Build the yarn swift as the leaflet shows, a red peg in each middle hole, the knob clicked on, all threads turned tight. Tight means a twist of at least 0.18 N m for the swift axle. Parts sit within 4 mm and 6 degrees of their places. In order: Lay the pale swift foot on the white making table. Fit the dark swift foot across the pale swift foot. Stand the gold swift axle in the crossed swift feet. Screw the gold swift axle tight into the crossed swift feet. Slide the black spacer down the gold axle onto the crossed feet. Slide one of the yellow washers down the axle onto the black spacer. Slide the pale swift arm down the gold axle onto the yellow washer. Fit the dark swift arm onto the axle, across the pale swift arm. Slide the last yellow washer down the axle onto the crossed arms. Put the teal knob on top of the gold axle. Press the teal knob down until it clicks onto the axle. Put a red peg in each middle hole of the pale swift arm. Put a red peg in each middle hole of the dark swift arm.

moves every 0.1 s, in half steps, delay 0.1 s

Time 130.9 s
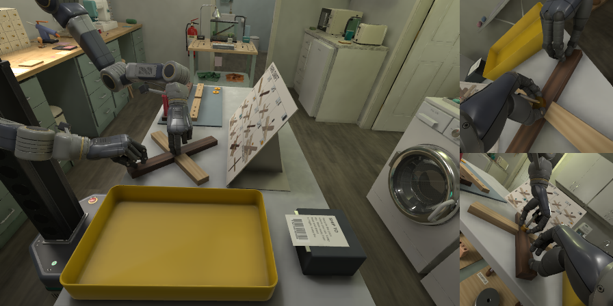C536 R435606386545586522577450539012t515533624i524560626m506560625r490540566l479539560e323576381 L459607408500600501502499600020t516471624i524436625m506436625r490458557l478458551e405569470

Rt501490503 L510506497500600500500
L509504495500562500500
L510504497500522500500
Rt500490502
hold
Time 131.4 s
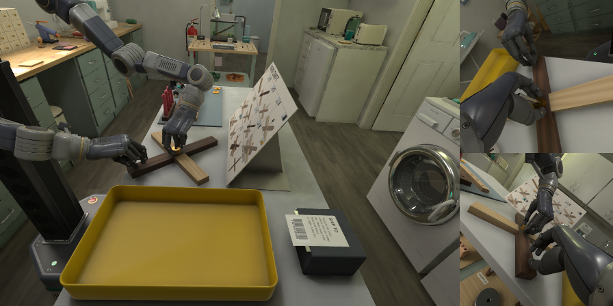C536 R435606386545586522577450539011t515534625i524560626m506560625r490540566l479539560e323576381 L459607408501600500556500583020t516471624i524436625m506436625r490458556l478458551e416556464

Rt500489501 Lt500483495i499507498m500508497
L508504497t500494499i500502499m500503499
L508502497500498502500t500501500i500499500m500499500
Rt500489502 Lt500502500i500498500m500498500
Rt500489502 L508504499500492500500t500502500i500496500m500497500
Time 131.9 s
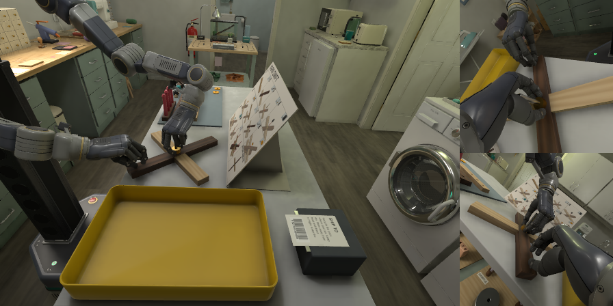C536 R435606386545586522577450539011t515534624i524560626m506560625r490540566l479539560e323576381 L459606408500600500555500583024t515474625i524435625m506435626r490458556l478458551e416556465

L506506499500456500500t500503500i500495500m500496500
L504506502500418502500t500504499i500496500m500494499r500500503l500501504
L504504502500398502500i500497500r500501504l500501503
L506504499500394500500t500501500m500498500r500502507l501502506e394582521
L506502499500394500500r500501504l500501503
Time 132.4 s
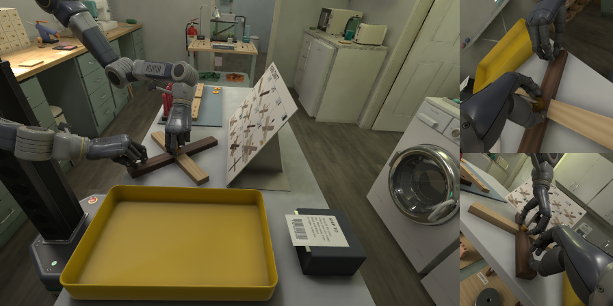C536 R435606386545586522577450539011t515534624i524560626m506560625r490540566l479539560e323576381 L459607408500600500487499599034t515478624i524429625m506428625r490459561l478460555e399573471

L506502499500394500500r500500503l500500503
L506502497500394498500r500500502l500500502
L504502498500394498500r500500502l501501502
L504502498500394500500r500500502l501500501
L506504497500394500500r500500502l501500501
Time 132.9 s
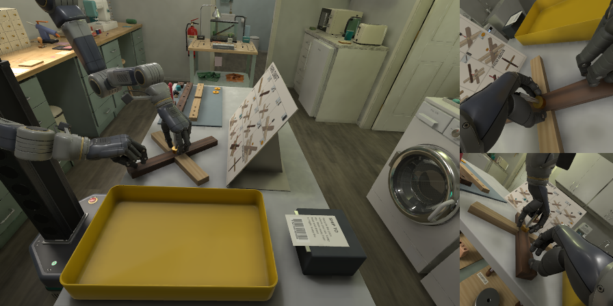C536 R435606386545586522577450539011t515534624i524560626m506560625r490540566l479539560e323576381 L459606408499600500410500544034t515478625i524429625m506429625r490459565l479461559e384580469

L506504497502394500500r500501501l500500501
L506502497502394500500
L506502497502394500500
L506502497502394500500
L505502495502394502500
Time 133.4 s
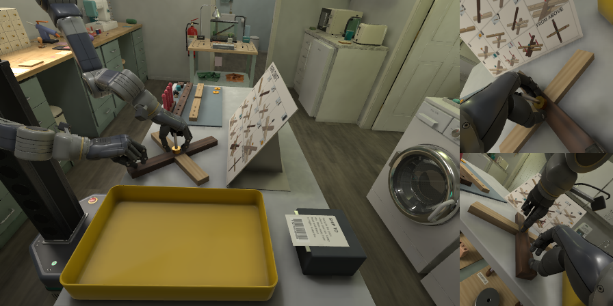C536 R435606386545586522577450539011t515534624i524560626m506560625r490540566l479539560e323576381 L459607408500600499414500449034t515478625i524429625m506429625r490460566l478461560e390573454

L505502495500400502500t500495500i500504500m500504500
L505504495500438500500t500494500m500505500
L505506495t500494500i500504500m500505500
Lt500495500i500504500m500505500
Lt500500499i500504500m500505500
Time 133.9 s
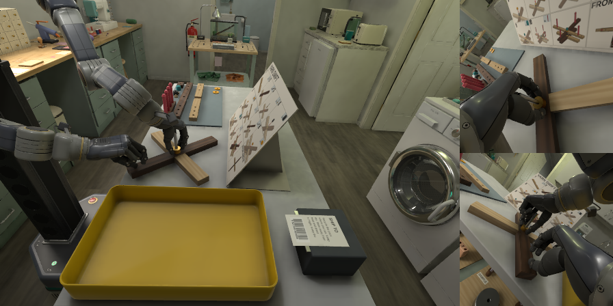C536 R435606386545586522577450539011t515534624i524560626m506560625r490540566l479539560e323576381 L459607408500600499447500415023t515472625i524433625m506434626r490460566l478461560e395563442

Li500505500m500500499
L506506497500508500500t500493498i499502499m500503498
L506506497500544500500t501484496i499504498m500506497r500499498l500500498
L506504499500584500500t501482496i499505498m500508497r500500497l501500497
L504504502500602500500i499506498m500509497r500500497
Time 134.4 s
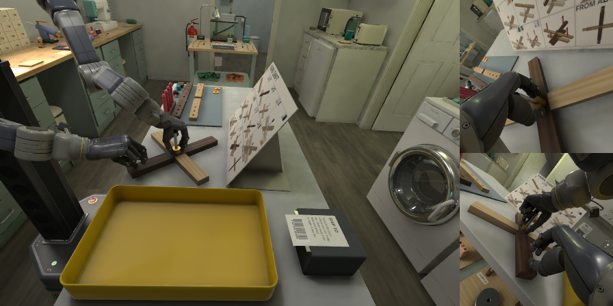C536 R435606386545586522577450539011t515534624i524560626m506560625r490540566l479539560e323576381 L459607408500600500423500436020t516471624i524435625m506434625r490460564l479461558e392570449

L504504502500606500500t501482495i499507498m500510497r500500497l501499497
L504504500500606500500t501480494i498508498r500500497
L504504500500606500500t501479493i498509498m499511496r500500497l500500498
L504504500500606500500r500500497l500500498
L506504499500608498500t500482494i499508498m500510496l500500498
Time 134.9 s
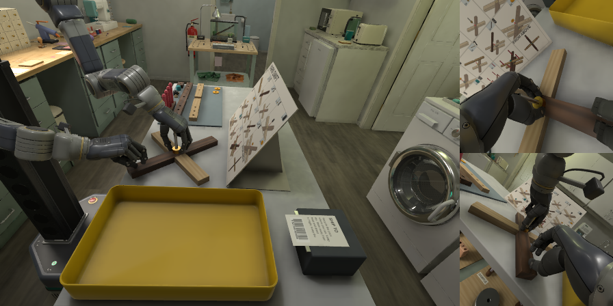C536 R435606386545586522577450539011t515534624i524560626m506560625r490540566l479539560e323576381 L459607408499600500404499529020t516470624i523435625m506435625r490460560l479460554e384580467

L506504499500608498500t500480493i499509497m500511496r500499497l500499498
L506504499500606500500l500499498
L506504499500606502500
L506504497500608500500r499499499l500499499
L506504497498608500500
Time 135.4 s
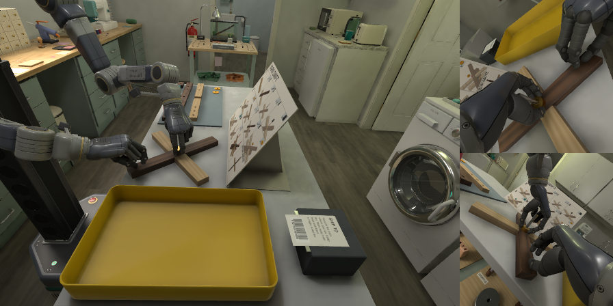C536 R435606386545586522577450539011t515534624i524560626m506560625r490540566l479539560e323576381 L459607408501600500472500596020t516470624i524436625m506435625r490459557l478459551e395575472

L506504497500608502500
L508506497500608502500r500498499
L510506497500600500500
L510504497498562500500
hold
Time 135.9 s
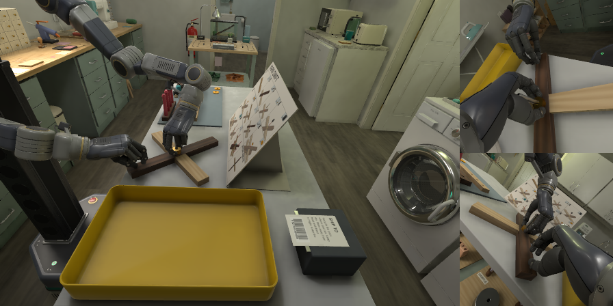C536 R435606386545586522577450539012t515533624i524560626m506560625r490540566l479539560e323576381 L460607408500600500555500584020t516470624i524436625m506435625r490457556l478458551e416556464

L508504497500504500500t499482494i499507498m500509496
Lt498484496i499506499m500508497
Lt499487497i499505499m500506498
Rt500490502 Lt500495499i500502499m500502499
L510504497500498500500t501500500i500499500m500499500
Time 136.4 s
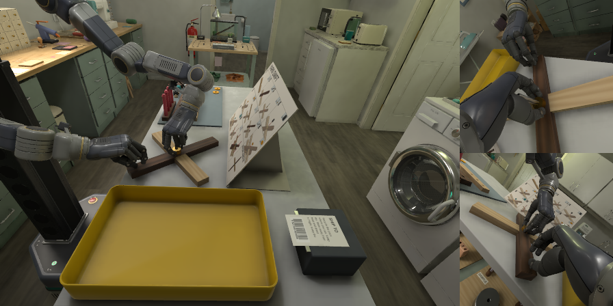C536 R435606386545586522577450539012t515533624i524560626m506560625r490540566l479539560e323576381 L460607408501600500556500583021t515471625i524436625m505435626r490457556l478458551e416555464

Lt501502500i500498500m500498500
L510504499500492502500t500502499i500496500m500497500
L506506499500456502500t500503499i500495500m500496500
L504506500500416500500t500504500m500496500r500502504l500502504
L502504502500398500500t499503500l500501503
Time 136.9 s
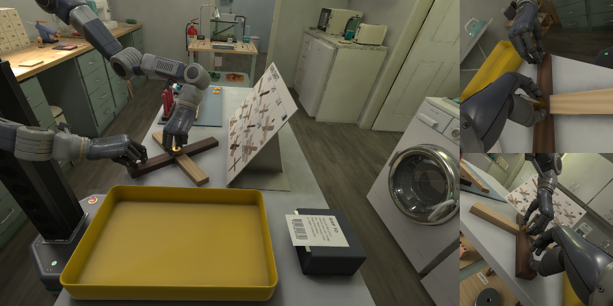C536 R435606386545586522577450539011t515534624i524560626m506560625r490540566l479539560e323576381 L459607407500600500526499596030t516476624i524430625m506430626r490457557l478459552e408565469

L504502502500394500500i500499500r500502507l501502506
L506502499498394500500r500500504l501501504
Rt501490502 L506502497498394500500i500499500m501500499r500500504l501501504
L506502497500394500500
L506502497500394500500r500500502l500500502
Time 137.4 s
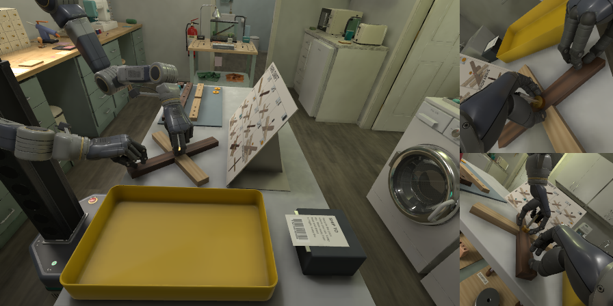C536 R435606386545586522577450539011t515534624i524560626m506560625r490540566l479539560e323576381 L459607408500600500434500575033t515477624i524429625m506429625r490459564l479461559e388579472

L506502497500394500500
L506502497500394500500r500501501
L506504497502394500500r500501501
L506504497502394500500
L506502497502394500500
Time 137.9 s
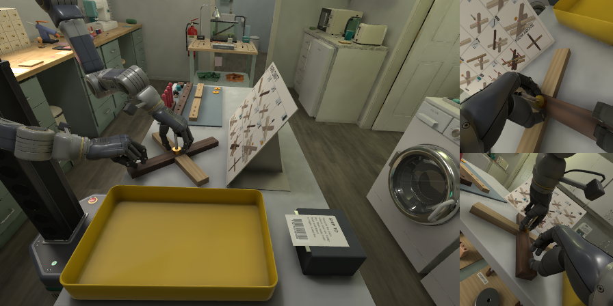C536 R435606386545586522577450539011t515534624i524560626m506560625r490540566l479539560e323576381 L459607408500600499401500486033t515477624i524429625m507429625r490460566l478461560e387578462

L504502498502394502500
L504502498502394502500
Rt501490503 L505502495502400500500t500496500i500503500m500503500
L507504493502438500500i500504500m500504500
L507506493t500496500i500504500m500504500
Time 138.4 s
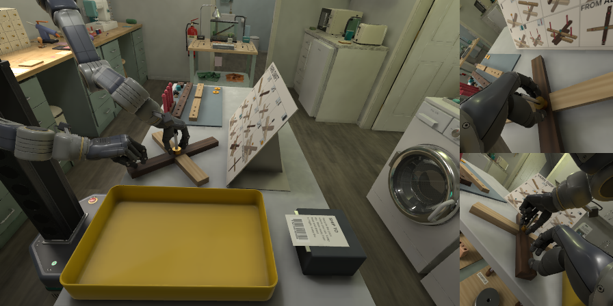C536 R435606386545586522577450539011t516534625i524560626m506560625r490540566l479539560e323576381 L460606407500600500446500416028t515475624i524431625m506432625r490460566l478461560e396562442

Lt500496500i500504500m500504500
Rt500489501 Lt500496500i500504500m500504500
Lt500501500i500504500m500504500
L506506497500508500500t500496499i500501500m500501500
L506506497498544500500t501487496i499504498m500504498r500500498l501500498
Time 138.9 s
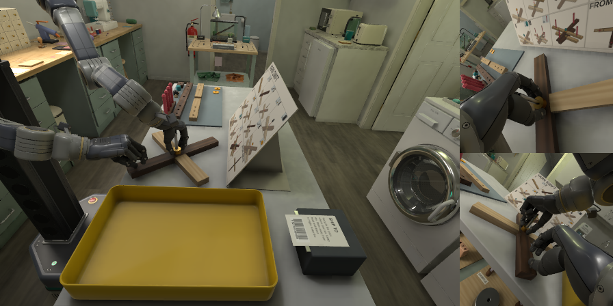C536 R435606386545586522577450539011t515534624i524560626m506560625r490540566l479539560e323576381 L460607407500600500445500416023t515473624i524435626m507435625r490460566l478461560e396562442

L506506499498584500500t502479494i498508498m499508497r500500497
Rt500489502 L504504502500602500500t502479493i499509497m499510496r500500497l501500497
L504504502500606500500r500500497
Rt500489502 L504504500500606500500i499509497r500500497l501500497
L504504500500606500500t500480494r500500497
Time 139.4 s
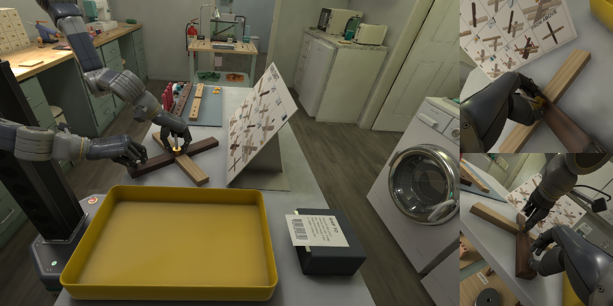C536 R435606386545586522577450539011t515534624i524560626m506560625r490540566l479539560e323576381 L460607407499600500400499490020t516471624i524436625m506435625r490460562l479461556e387578462

L504504500500606500500m500510496r500500497l500500498
L504504500500606500500r500499497l500500498
L506504499500606500500
L506504499498608500500r500499498l500499498
L506504499498608500500
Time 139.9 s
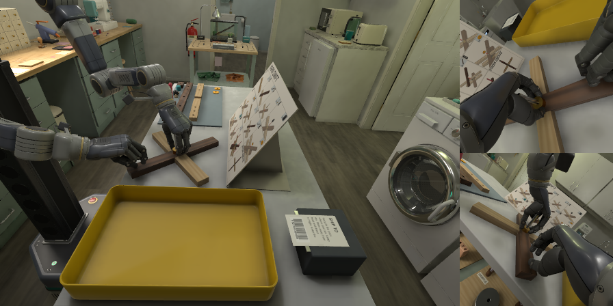C536 R435606386545586522577450539011t515534624i524560626m506560625r490540566l479539560e323576381 L460607407499600500437499578020t516471624i524436625m506435625r490459558l479461553e389579471

L506504497500608500500
L506504497500608500500r499499499l500499499
L506504497500608500500
L508504497500606500500
L510506497498598500500t500480493r500498499l500499499
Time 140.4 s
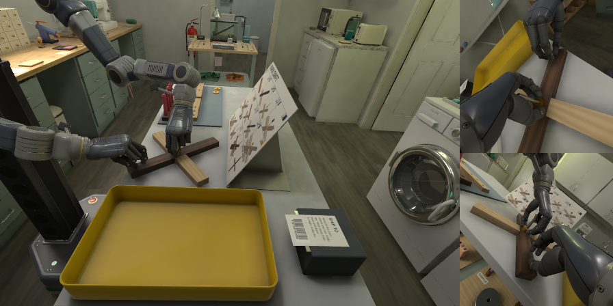C536 R435606386545586522577450539012t515533624i524560626m506560625r490540566l479539560e323576381 L460607407501600501531499595020t516471624i524436625m506435625r490458556l478459551e410563468

L509504495498564500500
hold
hold
hold
Lt500489497i499505499m500506498
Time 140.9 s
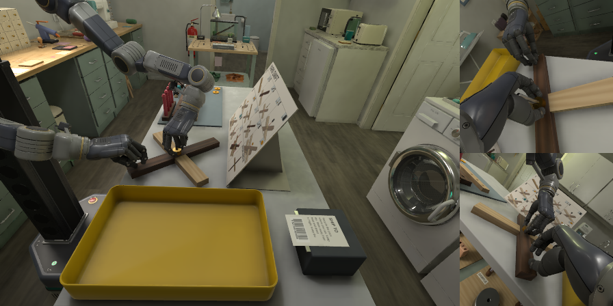C536 R435606386545586522577450539012t515533624i524560626m506560625r490540566l479539560e323576381 L460607407501600499556500583020t515471624i524436625m506435625r490457556l478458550e416554464

L508502497t500499500i500501500m500501500
Lt500501500i500499500m500499500
Rt501490502 L510504499500492502500t500502500i500497500m500497500
L508506501500458502500t500502500i500496500m500496500
L504506502502420500500t500504500i500495500m500495500r500501502l500501501
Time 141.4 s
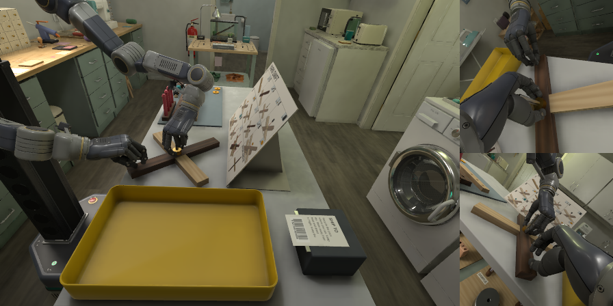C536 R435606386545586522577450539011t515534624i524560626m506560625r490540566l479539560e323576381 L460606407500600500545500590026t515474624i524433625m506432625r490457556l478458550e414559466

L502506502500400500500r500502504l500501503
L504504500498394500500r500503505l501502506
L506502499500394500500i500499500r500501506l501500504
L506500497500394500500l500500502
L506502497500394500500r500499503l500500502
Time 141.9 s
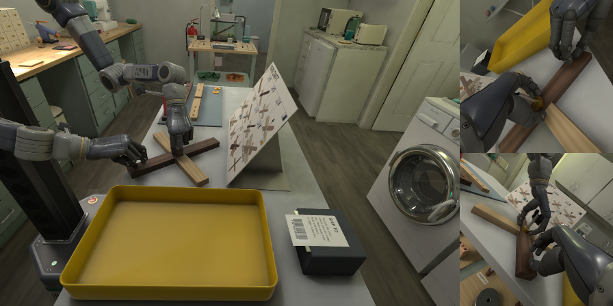C536 R435606386545586522577450539011t515534624i524560626m506560625r490540566l479539560e323576381 L460607407500600500451500587033t515478624i524429625m506429625r490459563l478460556e392577472

L504502498500394500500r500500502
Rt501490502 L506502497500394500500m501500500r500500502
L506504497500394500500l500500502
L506504497502394500500i500499500r500501501
L506502497502394500500r500501501
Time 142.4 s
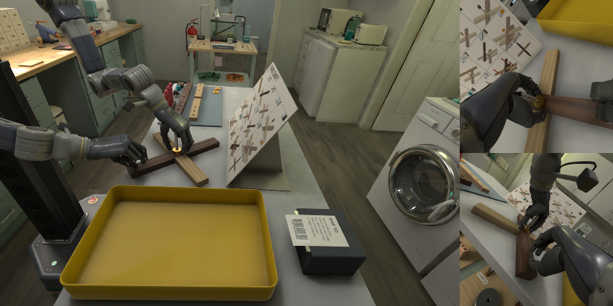C536 R435606386545586522577450539011t515534624i524560626m506560625r490540566l479539560e323576381 L460607407499600499400499508034t515478624i524429625m507429625r490459565l478460559e386579465

L506502497502394500500l501501501
L506502497502394500500
L504502498502394500500
L504504496502398502500t500496500i500502500m500503500
L505504493500434502500t500495500i500504500m500505500
